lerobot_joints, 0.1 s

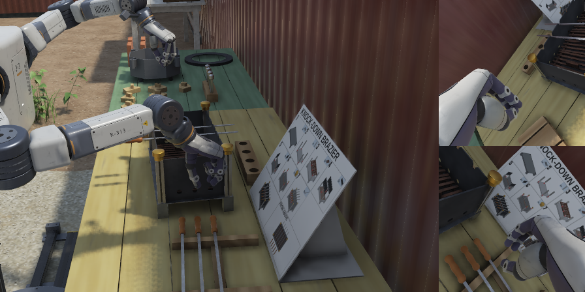R joints 73 68 -71 97 81 -58 7, 594 -345 167, 0 0 -100, 92 38 0, 21, tips 15 29 125, 24 65 125, 7 65 126, -10 41 66, -21 39 59. L joints 119 73 -103 112 94 -64 16, 520 301 293, 0 0 -100, -91 42 0, 0, tips 13 -43 121, 23 -49 125, 5 -50 125, -10 -42 60, -21 -40 55. Torso joints 654. Base. Camera 501 -1454 732, 11 91 -39, 99 -12 -2
{"right_j1.pos": 73.4, "right_j2.pos": 67.5, "right_j3.pos": -70.9, "right_j4.pos": 96.8, "right_j5.pos": 80.6, "right_j6.pos": -57.8, "right_j7.pos": 6.5, "right_grip.pos": 22, "right_thumb_x.pos": 14.9, "right_thumb_y.pos": 28.8, "right_thumb_z.pos": 124.8, "right_index_x.pos": 23.7, "right_index_y.pos": 64.9, "right_index_z.pos": 125.4, "right_middle_x.pos": 6.6, "right_middle_y.pos": 65.4, "right_middle_z.pos": 125.6, "right_ring_x.pos": -9.7, "right_ring_y.pos": 40.5, "right_ring_z.pos": 66.1, "right_little_x.pos": -21.4, "right_little_y.pos": 39.5, "right_little_z.pos": 59.3, "left_j1.pos": 118.6, "left_j2.pos": 72.9, "left_j3.pos": -103.1, "left_j4.pos": 112.1, "left_j5.pos": 93.5, "left_j6.pos": -64.0, "left_j7.pos": 15.9, "left_grip.pos": 0, "left_thumb_x.pos": 13.4, "left_thumb_y.pos": -43.0, "left_thumb_z.pos": 121.4, "left_index_x.pos": 23.3, "left_index_y.pos": -49.4, "left_index_z.pos": 125.5, "left_middle_x.pos": 4.8, "left_middle_y.pos": -50.5, "left_middle_z.pos": 125.3, "left_ring_x.pos": -9.8, "left_ring_y.pos": -41.6, "left_ring_z.pos": 60.2, "left_little_x.pos": -21.5, "left_little_y.pos": -40.2, "left_little_z.pos": 54.7, "t1.pos": 654.2, "forward.pos": 0.0, "left.pos": 0.0, "turn_left.pos": 0.0}

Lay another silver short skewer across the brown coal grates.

{"right_j1.pos": 71.0, "right_j2.pos": 69.5, "right_j3.pos": -71.2, "right_j4.pos": 94.6, "right_j5.pos": 76.3, "right_j6.pos": -55.2, "right_j7.pos": 12.8, "right_grip.pos": 22, "right_thumb_x.pos": 15.0, "right_thumb_y.pos": 28.1, "right_thumb_z.pos": 124.9, "right_index_x.pos": 23.7, "right_index_y.pos": 65.3, "right_index_z.pos": 124.9, "right_middle_x.pos": 6.6, "right_middle_y.pos": 65.3, "right_middle_z.pos": 125.6, "right_ring_x.pos": -9.7, "right_ring_y.pos": 40.6, "right_ring_z.pos": 66.3, "right_little_x.pos": -20.7, "right_little_y.pos": 39.6, "right_little_z.pos": 58.9, "left_j1.pos": 118.6, "left_j2.pos": 72.9, "left_j3.pos": -103.1, "left_j4.pos": 112.2, "left_j5.pos": 93.5, "left_j6.pos": -64.1, "left_j7.pos": 15.9, "left_grip.pos": 0, "left_thumb_x.pos": 13.5, "left_thumb_y.pos": -42.2, "left_thumb_z.pos": 121.2, "left_index_x.pos": 23.4, "left_index_y.pos": -48.8, "left_index_z.pos": 124.6, "left_middle_x.pos": 4.8, "left_middle_y.pos": -49.4, "left_middle_z.pos": 124.7, "left_ring_x.pos": -9.8, "left_ring_y.pos": -41.6, "left_ring_z.pos": 60.2, "left_little_x.pos": -20.6, "left_little_y.pos": -40.3, "left_little_z.pos": 54.0, "t1.pos": 654.2, "forward.pos": 0.0, "left.pos": 0.1, "turn_left.pos": 0.0}
